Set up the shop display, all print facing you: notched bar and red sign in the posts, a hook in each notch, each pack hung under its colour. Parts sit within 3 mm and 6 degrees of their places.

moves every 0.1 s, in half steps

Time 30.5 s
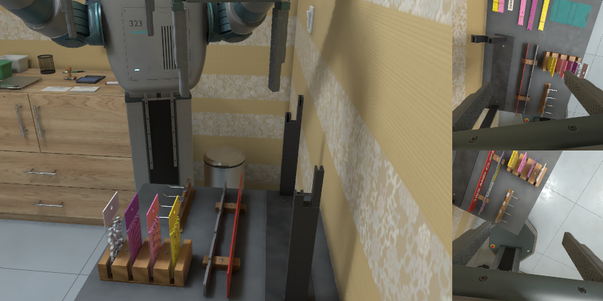C525 R448524434500600500402500478128e367478443 L502538390500600500402500478128e536484468

R500498502 L500498504
B499497504
B496488515
B492476530
R495498505 B488464544
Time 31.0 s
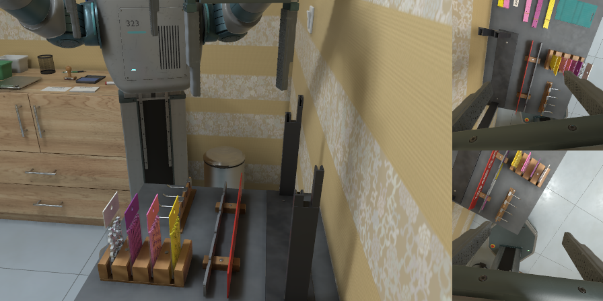C525 R450524434500600500403500474128e367479441 L506538393500600500403500474128e535484472

B486455555
B484447564
B483443570
B483440573
B483441573
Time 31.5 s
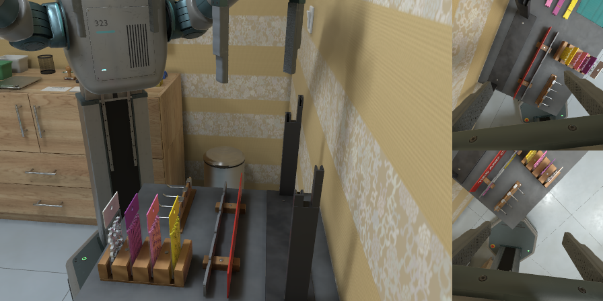C525 R450524440500600500414500449128e369479426 L515537415500600500414500449128e525484496

B484444570
B486450563
B488458553
B490468541
B493479526
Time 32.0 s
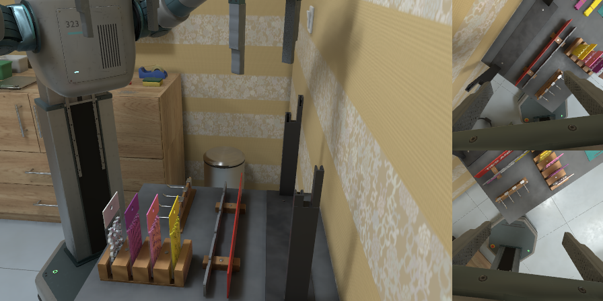C525 R450524444500600500425500433128e375479413 L519537432500600500426500433128e512485515

B496490512
B500495506
B502490509
B504480517
B506471526
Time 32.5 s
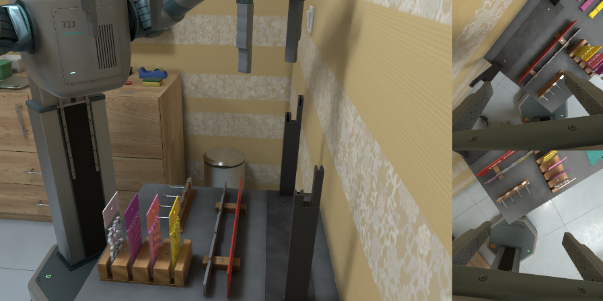C525 R452524443500600500429500430128e377479408 L522538434500600500429500430128e508484517

B508463533
B509455539
B511448544
B513443550
B515439554
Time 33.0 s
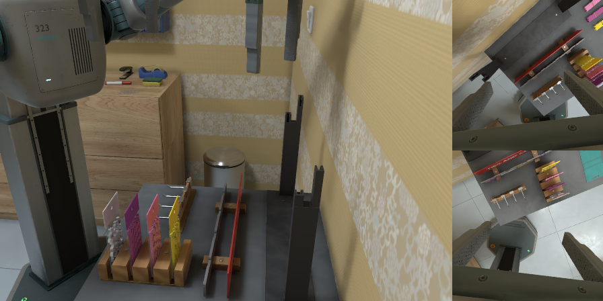C525 R454524432500600500441500419128e386479388 L524537435500600500441500419128e499484515

B516436558
B516433560
B517432561
B517431561
B517432561
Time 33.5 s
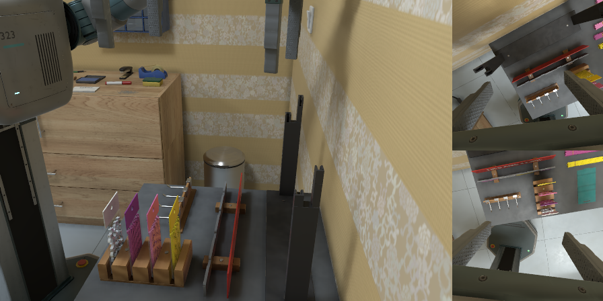C525 R461524419500600500461500408128e404479361 L529537437500600500461500408128e487484510

B516434560
B515437557
B514441553
B512446548
B511452543
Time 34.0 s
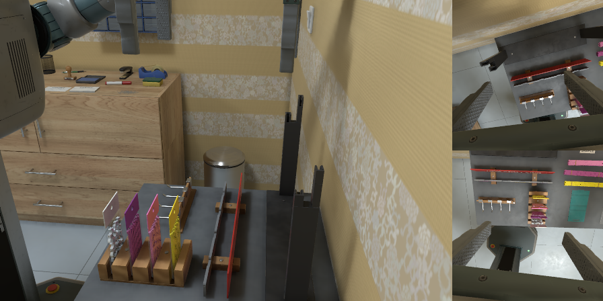C525 R470524408500600500480500402128e426479340 L533538440500600500480500402128e476484503

B509458537
B507466530
B505474523
B503483515
B502492507
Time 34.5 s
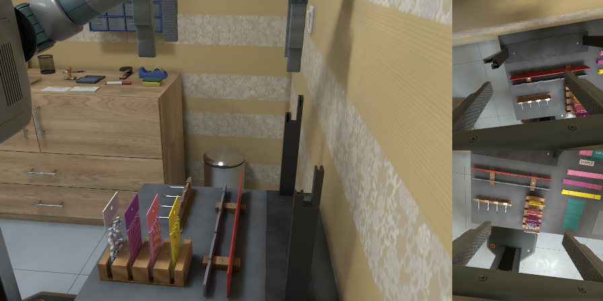C525 R475524404500600500488500401128e439478332 L534538442500600500489500401128e472484499

hold
hold
hold
hold
hold
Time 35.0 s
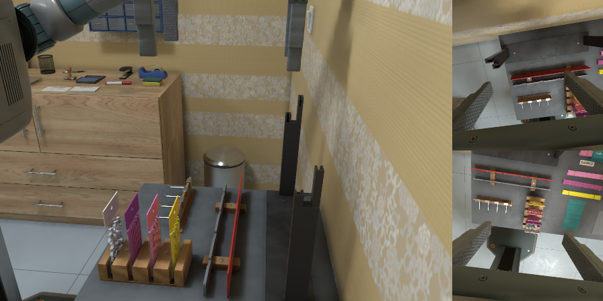C525 R475524405500600500489500401128e439479332 L534537442500600500489500401128e472484499

hold
hold
hold
R501510506500506500460 L484506516500500498460
R505522507500514500460 L469516530500500496460
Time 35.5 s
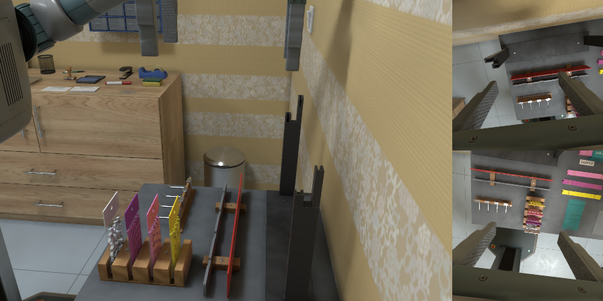C525 R475525405500600500487500401095e439479331 L533538443500600500489500401092e472484500

R510542513500526500460 L448528553499500492460
R514554518500536500460 L430538569499500490460
R517566522500542500460 L418546583499500490460e473492644
R519570522500546500465 L410550588497500488476e468496645
R521574522500548500500 L406554590497500488500e461502640
